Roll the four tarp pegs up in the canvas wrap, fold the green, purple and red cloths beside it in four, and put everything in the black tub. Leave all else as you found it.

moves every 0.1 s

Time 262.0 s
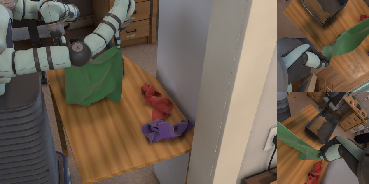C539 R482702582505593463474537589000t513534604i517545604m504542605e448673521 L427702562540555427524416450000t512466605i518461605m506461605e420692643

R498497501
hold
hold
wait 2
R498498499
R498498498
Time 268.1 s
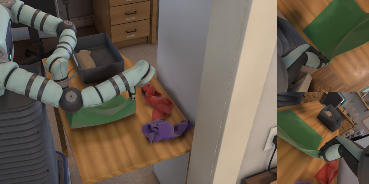C539 R497739538499599486472513595000t513534604i517545604m504542605e443700490 L438739517540557429525418448000t512466605i518461605m506461605e421695606

R493497518494500498500 L490497515
R493497518494500498500 L490498515
R493498518494500498500 L490499516
R492500519493500498500 L491500518
R491501522493500498500 L491501520
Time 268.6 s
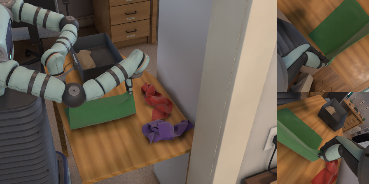C539 R494739547502596474472526592000t513534604i517545604m504542605e445699495 L433739525540557429525418448000t512466605i518461605m506461605e423694615

R490502523493500498500 L491502522
R490504524493500498500 L491503523
R491505523493500497500 L491505522
R491505521493500497500 L492507521
R491507519493500498500 L493507519
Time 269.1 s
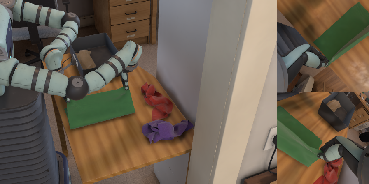C539 R490741558506592462474538589000t513534604i517545604m504542605e445698505 L429741536540557429525418448000t512466605i518461605m506461605e422695626

R492509518493500498500 L493509517
R493511517493500498500 L493511516
R493512516494500498500 L494512514e493514515
R493512514494500498500 L494512513
R494512513494500498500 L494513512
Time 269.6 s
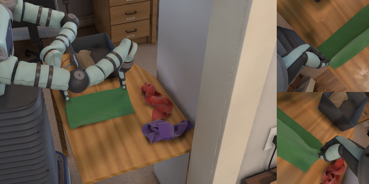C539 R487748568509586449475551582000t513534604i517545604m504542605e444699516 L426748546540557428525418448000t512466605i518461605m506461605e419701634

R494513511494500498500 L495513511
R495513510495500498500 L496512509
R496512509495500498500 L496512508
R496511508495500498500 L496512508
R496511507495500498500 L497511506
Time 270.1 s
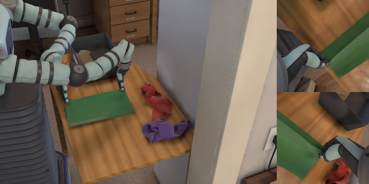C539 R485756573512579440477561576000t513534604i517545604m504542605e442700526 L424756551540557429525418448000t512466605i518461605m506461605e416706639

R496510505495500498500 L497510505
R497509503 L497509504
R497508503498499499500 L498508503
R498507502497500499500 L499507502
R498506501498500499500 L499507501
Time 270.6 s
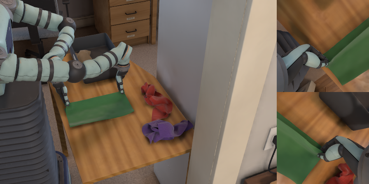C539 R484762575513575435478566572000t513534604i517545604m504542605e439700534 L423761553540557429525418448000t512466605i518461605m506461605e414709641

R498505501498500499500 L498506501
R498504500498500499500 L498504501
R498501500 L499502500
hold
hold
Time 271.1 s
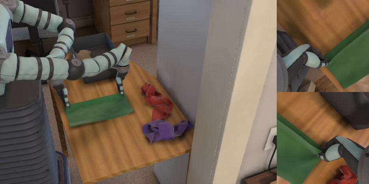C539 R484764576514573433479568570000t513534604i517545604m504542605e437701537 L423764553540558429525418448000t512466605i518461605m506461605e413711642

hold
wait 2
R498498498
L499498499
R498498498
hold
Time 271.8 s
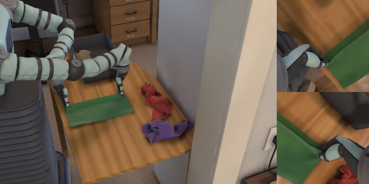C539 R484764575514573433479568570000t513534604i517545604m504542605e438701536 L423764553540558429525418448000t512466605i518461605m506461605e413711641

hold
hold
R498497500 L499498500t503478490
R498496500t501513495i500493497m499496498 L499497500t503482493i498509496m498505497
R498496500t500501499i501502500m499505500 L499496501t502495498i499498500m498497499
R498496500t500497500i501503501m499506500 L499495501t501498500i499497501m499496500
